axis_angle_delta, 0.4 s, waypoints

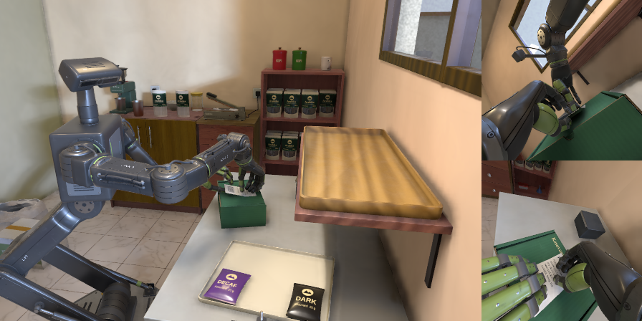R 559 -72 100, -19 8 -98, 81 58 -11, 12, tips 15 33 125, 21 60 125, 4 59 125, -12 60 121, -28 63 109. L 493 -72 115, 85 -2 -52, -52 8 -85, 23, tips 16 -25 124, 21 -64 125, 4 -63 125, -13 -64 121, -28 -66 109. Base. Camera 416 -1259 636, 10 94 -34, 99 -11 0

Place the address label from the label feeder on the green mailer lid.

right position: 0.0 -0.1 -0.8; rotation: -0.10 0.99 0.08 0.9; gripper: 1.6; thumb: 0.0 0.0 0.0; index: -0.1 0.0 -0.1; middle: -0.1 0.9 0.4; ring: -0.1 0.8 0.2
left position: -1.5 0.0 0.2; rotation: -0.07 0.97 -0.21 0.2; gripper: 2.3; thumb: -0.2 0.0 0.0; index: 0.0 -0.3 0.0; middle: 0.0 -0.4 0.0; ring: 0.0 -0.3 0.0; little: 0.0 -0.3 0.0
base: 0.0 0.0 0.0
